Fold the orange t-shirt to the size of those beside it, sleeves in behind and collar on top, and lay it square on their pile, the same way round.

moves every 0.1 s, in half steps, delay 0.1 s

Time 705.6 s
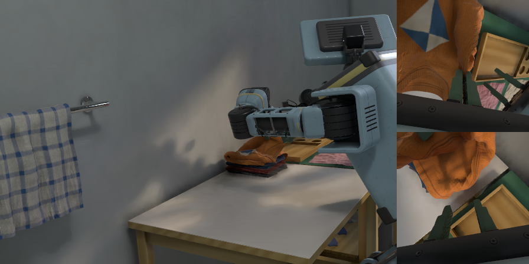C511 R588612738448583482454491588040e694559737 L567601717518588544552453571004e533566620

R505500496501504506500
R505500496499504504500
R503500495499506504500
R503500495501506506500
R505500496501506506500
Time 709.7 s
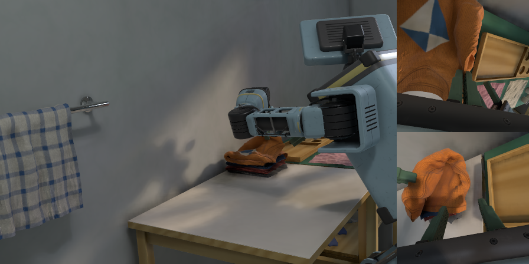C511 R593613729417556507534540585055e714566730 L567601717518588544552453571004e533566620

R501502496477520506500
R501502496477520506500
R501504496478520507500
R499504497479520505500
R499504497481518504500
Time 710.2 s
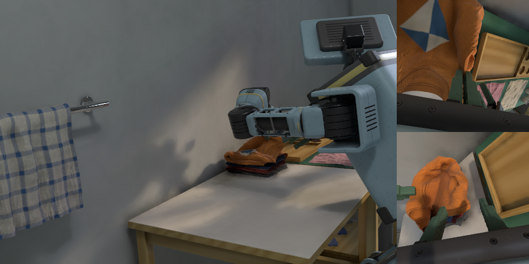C511 R594614727416553512546558567058e715569729 L567601717518588544552453571004e533566620

R501502496482518505500
R501504496482518505500
R499504497482516505500
R499502497484514506500
R499504497485514504500
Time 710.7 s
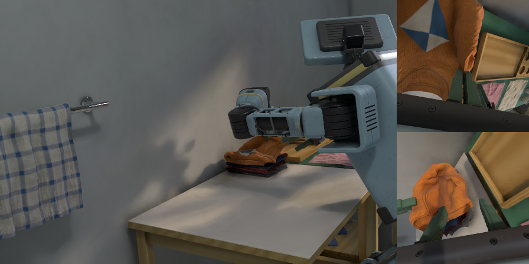C511 R594615727416552516553570548058e715571729 L567601717518588544552453571004e533566620

R499502497488512504500
R499502497488510504500
hold
R500500500497504501500
hold
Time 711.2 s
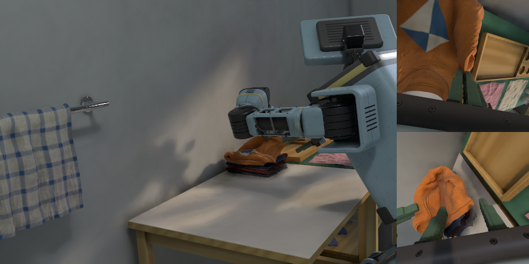C511 R594616726416551518554576536058e715573729 L567601717518588544552453571004e533566620

hold
R498500499500500500503
R496500499498504499500
R494502498494510498500e484502506 L498498499501500498500
R491504499492514497500
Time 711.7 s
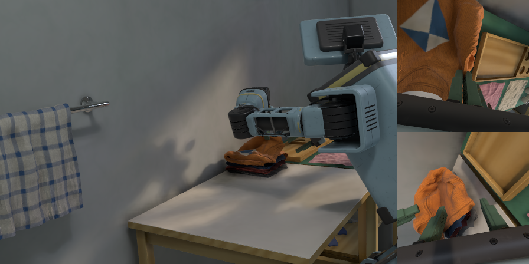C511 R593615726417552520556576533061e714573729 L567601717518588544552453571004e533566620

R489502498492514497500
R489504498492514497504 L498498499
R492504502492514497500 L498498499503500499500
R492504502492514497500 L498498499
R490506500494512498500 L498498499
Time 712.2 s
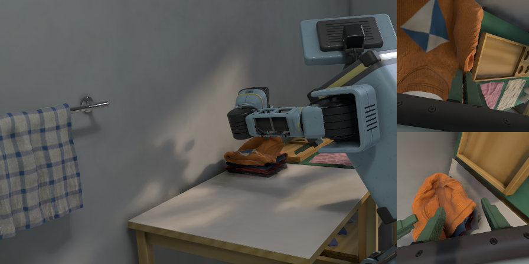C511 R590616726422556527562576518065e707576731 L566600717519587546552452571004e532567619

R490506500494512498500 L498498499
R491506503494512498500 L498498499501500498500
R492506504494512498503
R491506506494512498504 L498498499
R491506506496510499500
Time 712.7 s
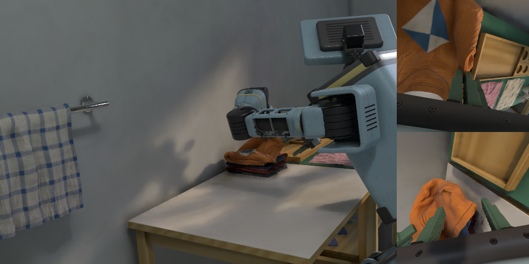C511 R588618727426559532565576507069e702579732 L566600717520587546552451570004e531567619

R492508504496508499500
R493508503496506499500
R492508504497506501500 L498498499501500498500
R494508505497506501500
R492508504496508499500
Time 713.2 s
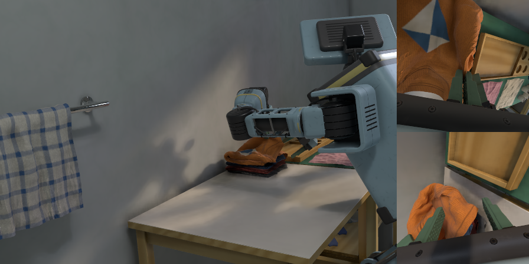C511 R586620728428560535565576501069e699581733 L566600717520586546551450570004e531567619

R492506504496508499500 L501498498
R492506504497508498500 L499498497503500499500
R492506504496508499500e483500503
R492506504496508499500
R492506504497506501500 L497498501
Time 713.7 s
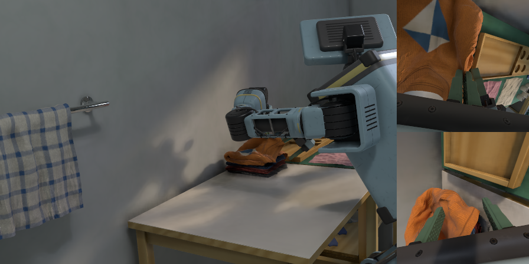C511 R584622729432563538565576493069e695582733 L566599716520586547551449569004e530567618

R492506504
R491504506 L498498499501500498500
R491504506 L498498499
R489504505 L498498499
R489504505
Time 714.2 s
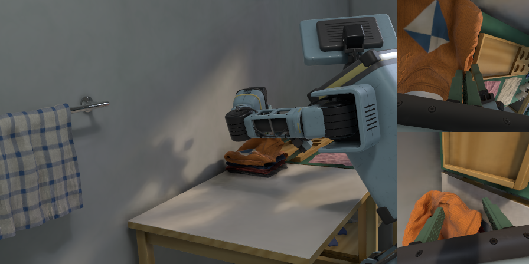C511 R581623730432563538565576491069e692583733 L565599716521585548551449569004e530567617

R489504505 L499498497503500499500
R489502505
R491500503 L498498499
R489500505 L498498499501500498500
R489500505 L498498499
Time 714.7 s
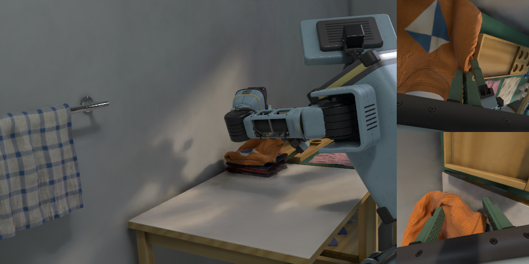C511 R579624731432563538565576491069e690584733 L565598716521585549551448569004e529568616

R489500502 L498498499501500498500
R489500502 L498496499
R489500502 L498498499501502498500
R489500502 L497498498
R489500502 L497498498503500499500
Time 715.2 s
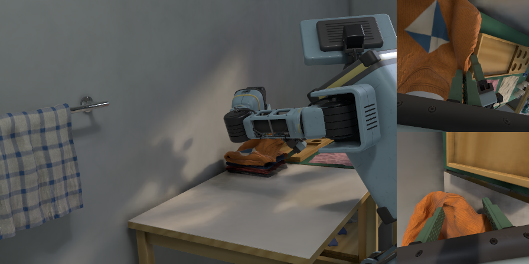C511 R576624732432563538565576491069e687585734 L564598715523584549550446568004e529568616

R492500502
hold
hold
hold
R501502498500500500496
R502502497500500500494
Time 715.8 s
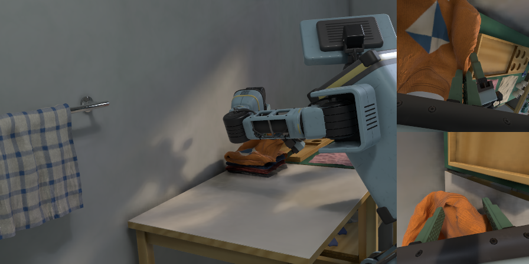C511 R574624732432563538565576491069e685585734 L564597715522583550550446567004e528568615

R504502498500500500494
R506502499
R504502498500500500494
R505500496
R505500496500500500494
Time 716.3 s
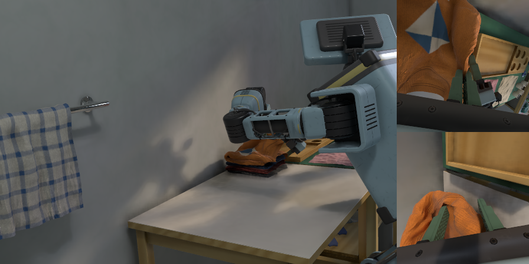C511 R575624732432563538565576491053e686585733 L564597715522583550550446567004e528568615

R504498498
R504498498500500500494
R506496499
R506496499500500500494
hold
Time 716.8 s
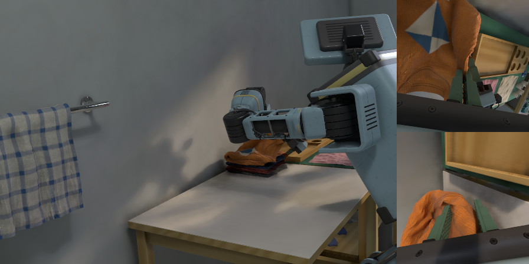C511 R577624731432563538565576491035e688585733 L564597715522583550550446567004e528568615

R503498499500500500494
R503498499
R503496502500500500494
hold
R500498500500500500494
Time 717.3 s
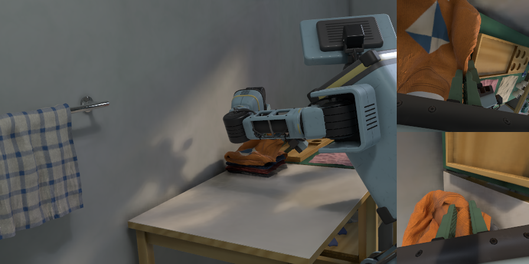C511 R577623731432563538565576491023e688585733 L564597715522583550550446567004e528568615

hold
R501500498500500500494
hold
R502500501500500500496
Re498490503
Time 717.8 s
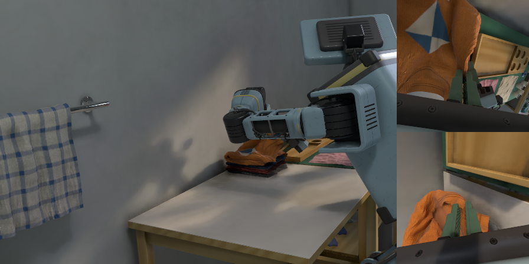C511 R578623731432563538565576491005e689585733 L564597715522583550550446567004e528568615

hold
hold
hold
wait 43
R500500500500500500497
hold
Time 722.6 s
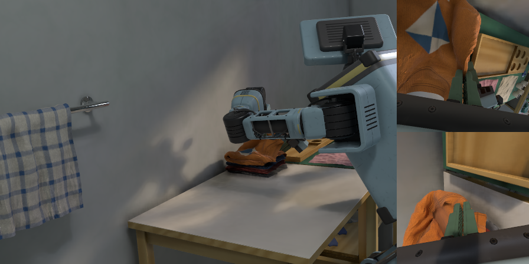C511 R578623731432563538565576491004e688583734 L564597715522583550550446567004e528568615

hold
hold
hold
R500500500500500500504
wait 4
R500498500501498498500
R500496500507494497500
R502494501511492495500
R502494501512490493500
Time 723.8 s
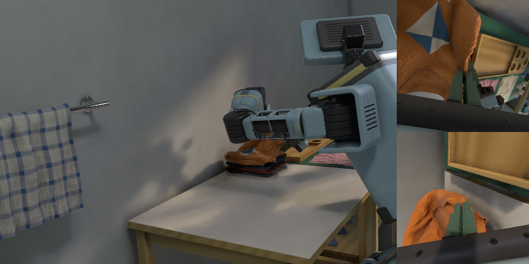C511 R578622731432562539567575496002e688583734 L564597715522583550550446567004e528568615

R502494501513488495500
R502494501513488495500
R502494501516486494500
R501492503517486492500
R502492501517486492500
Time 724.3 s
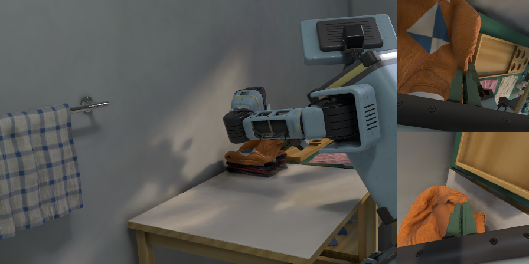C511 R578620732431561539570570515002e689581735 L564597715522583550550446567004e528568615

R500492500517484492500
R500490500520482492500
R500488500520482492500
R501490498520482492500
R501492498521482490500
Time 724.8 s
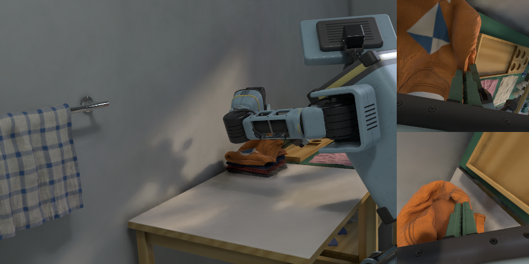C511 R578618732429559539571560538002e690578735 L564597715522583550550446567004e528568615

R498490499525482488500
R497488498527482489500e497484505
R498490496527482489500e495484504
R499490494526484491500e493488503
R496490492523484491500
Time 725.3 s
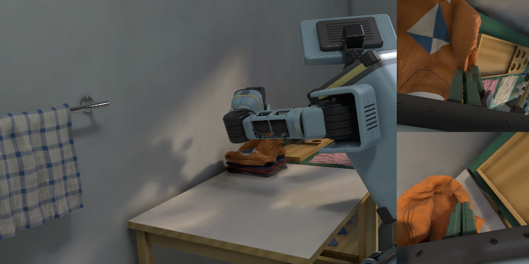C511 R578615731428557541568543560002e689575736 L564597715522583550550446567004e528568615

R496492492521484490500
R496490492523484491500
R496492492523484491500
R494494491523484491500
R494494491524484490500
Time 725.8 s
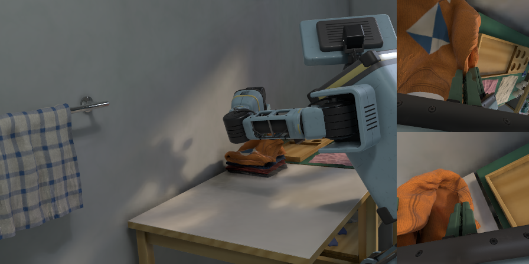C511 R576613729426553542559521578002e687573736 L564597715522583550550446567004e528568615

R494494491526484491500
R495496489526486491500
R495496489524486490500
R494496491522488489500
R496498492521490490500e482488502
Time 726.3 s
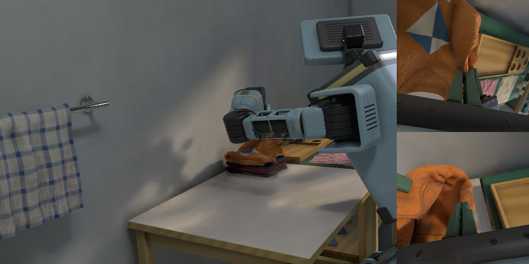C511 R575612726425551543550499587002e685573737 L564597715522583550550446567004e528568615

R494498491520490492500
R494498491520490492500
R494500491518490491500
R494498491517490492500
R496498492516490494500
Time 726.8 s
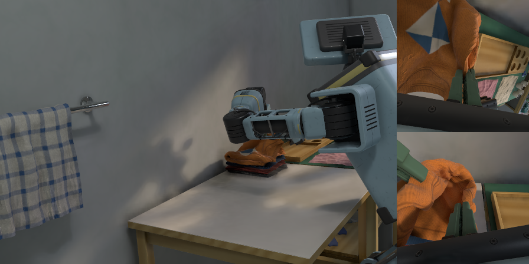C511 R574611724425548546541479589002e681571737 L564597715522583550550446567004e528568615

R496500492516492494500
R496500492515492493500
R496498492513494495500
R497500493512494496500
R499500494508496496500
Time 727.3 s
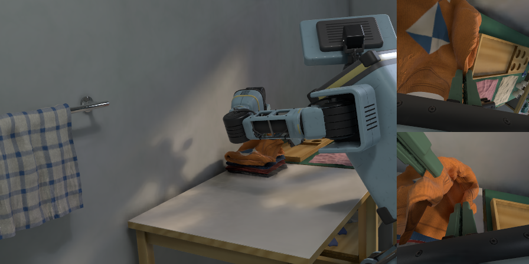C511 R572611722424546547533465588002e678570737 L564597715522583550550446567004e528568615

R499500497504498498500
hold
R500502500
hold
hold
hold
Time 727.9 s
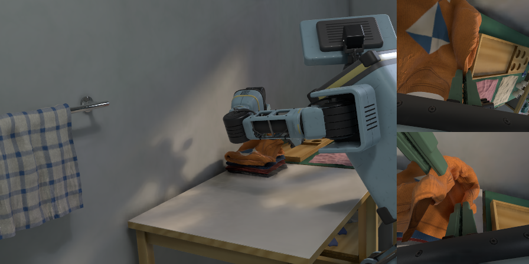C511 R572611722424545547531462587002e677570737 L564597715522583550550446567004e528568615

R500500500501500498500 L500498500
R498500499504498498500 L498496499501500498500
R496502495508496496500 L498494499
R496502495511494495500 L497494498501500498500
R496502495512494493500e486490500 L497492498
R496502495515494493500 L497492498501500498500
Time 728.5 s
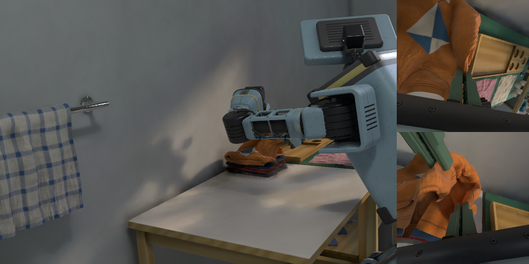C511 R572612721424545547527456586002e676570737 L563596715523583551550445567004e528568615

R495502494515494493500 L497492498
R496506492515492493500 L497492498502500497500
R496504492516492491500 L497492498
R496504492517492492500 L497492498
R493504493517492492500 L498492499501502498500
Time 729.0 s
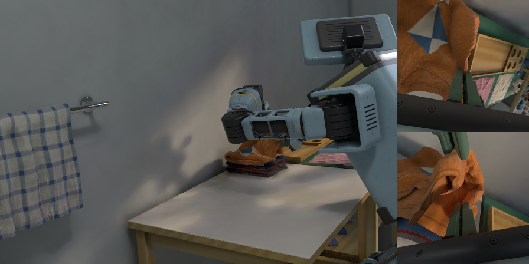C511 R571612719424543548518442580002e673569737 L563594714525582552549443566004e527568613

R495506494516492491500 L498494499502502497500
R495504494516494491500 L498498499502500497500
R496504492518494491500 L498498499
R494504491518494491500e477490499
R495506494516494491500 L500498500
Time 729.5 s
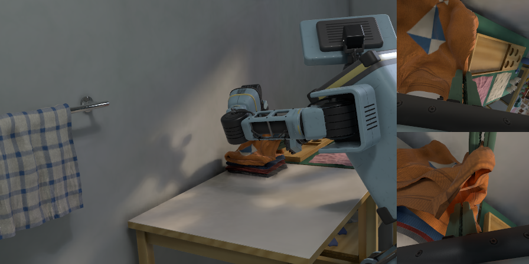C511 R569614717424541550508429570002e668569737 L562593714526581553548442565004e526568613

R495506494516494491500 L501498498
R497504493515494493500 L501498498
R497504493513494492500
R496504492512496493500
R496504495512496493500
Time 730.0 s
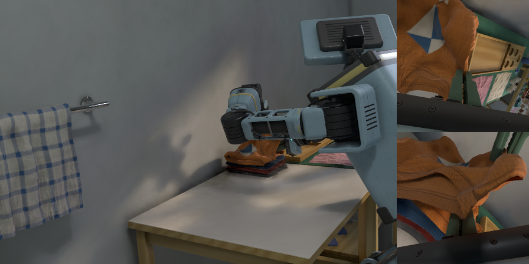C511 R568615715424539552499420559002e663567736 L562593714526581553548442565004e526568613

R498504496509496494500
R498502496508498496500 L500498500
hold
hold
hold
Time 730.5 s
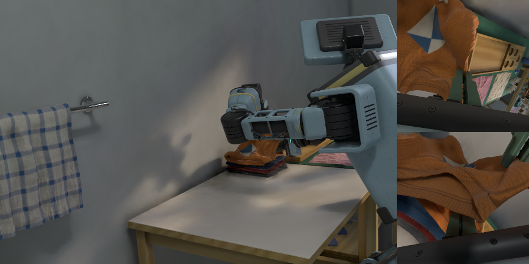C511 R567616714424539553495416555002e661567736 L562592714526581553548442565004e526568613

hold
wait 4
R498500499499500502500
R497502498496500502500
R496502495495502504500
R496502495495502504500
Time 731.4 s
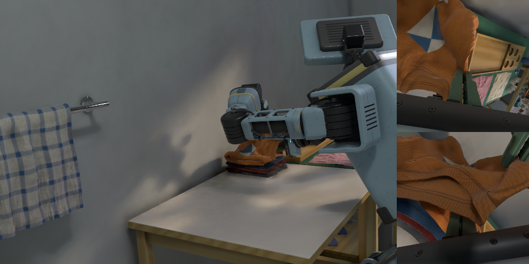C511 R567616714424539552497418557002e661568736 L562592714526581553548442565004e526568613

R496502495495502504500
R495502494494504505500
R496502492494504505500
R497502493494504505500e492504497 L502502501
R496500495494502505500 L502504504
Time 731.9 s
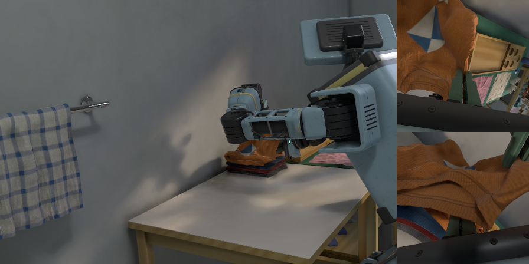C511 R566616712424538553502421561002e659570735 L562592714526581553548442565004e526568613

R497500498495502507500 L504504508498500499500
R498502499495502504500 L506504509
R499502497496502502500 L507504507498502499500
L505506506
R500500500499502502500 L507506507498500499500
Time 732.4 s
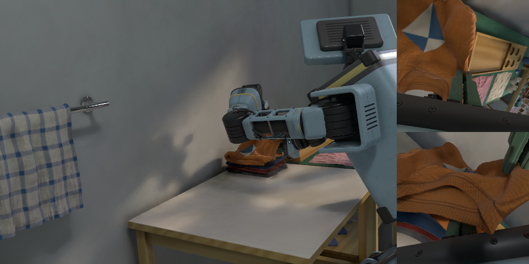C511 R565617711424538552506423564002e659571735 L564594716527581551548442566004e528568614

R500500500498502503500 L509506508
L506506509
L504506508
L505506506498500499500
L507506507
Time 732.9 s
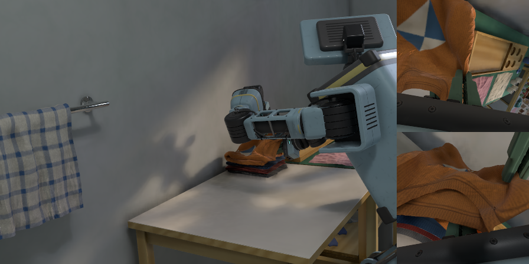C511 R565617711424537553508424565002e659572735 L565596718528582550548443567004e530569617

L507506507498502499500
L504508508
R500502500 L504508508498500499500
L505508506498500499500
L505508506
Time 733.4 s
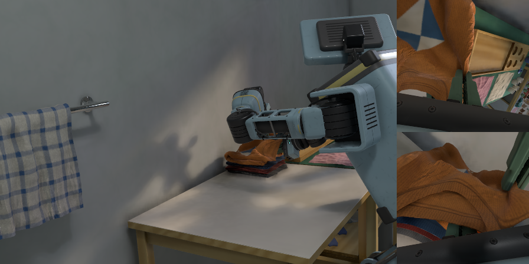C511 R565617711424537553508424565002e659572735 L567598720529582549548443567004e532569619

R500500500 L505508506498500499500
L504508505
L504508505499502497500
L505510506499502497500
L505510506498500499500
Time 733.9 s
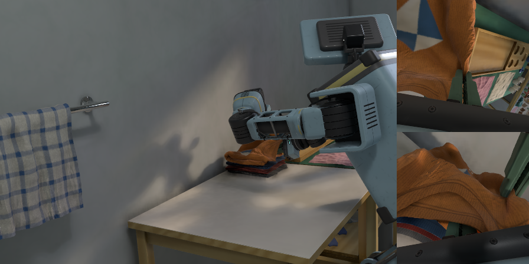C511 R565617711424537553508424565002e659572735 L568600721531582548547443567004e534571621

L504510505498500499500
L504508505498500499500
L504508505498500499500
L502508504
hold
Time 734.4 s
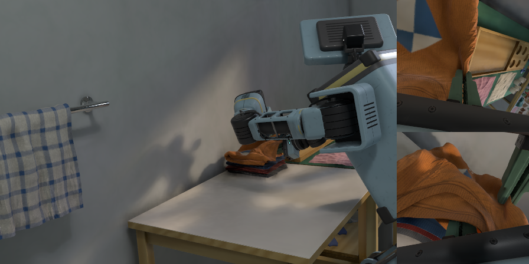C511 R565617711424537553508424565002e659572735 L569602722531583546547444568004e535571622

hold
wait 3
R500500500500500500510
R500498500500500500512
R500496500
R500496500
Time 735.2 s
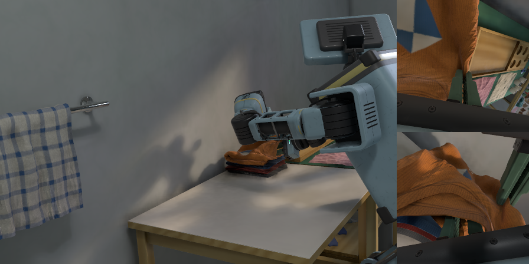C511 R565617711424537553508424565014e659572735 L569602723531583546547444568004e536571622

hold
hold
R503498499
R505496496
R506496495
R507496493
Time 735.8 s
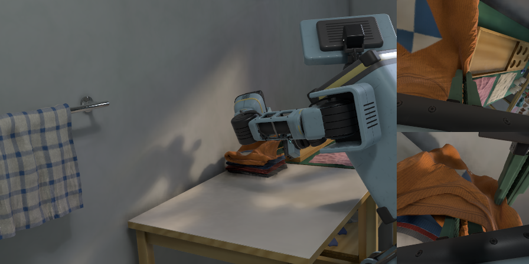C511 R566616711424537553508424565014e659571735 L569602723531583546547444568004e536571622

R509496494
R510496492
R510496492
R512496493
R513496492500498500500e505492503
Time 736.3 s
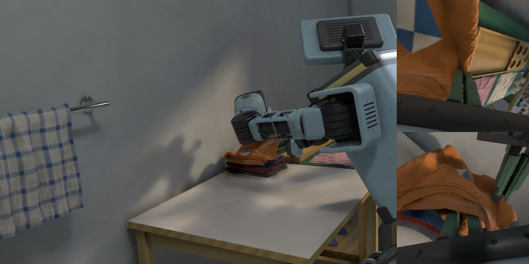C511 R569615709424537553508424565014e660572735 L569602723531583546547444568004e536571622

R514496490498496499500
R515496489498494499500
R518498488497494501500
R519500486496492499500
R521500488496492499500
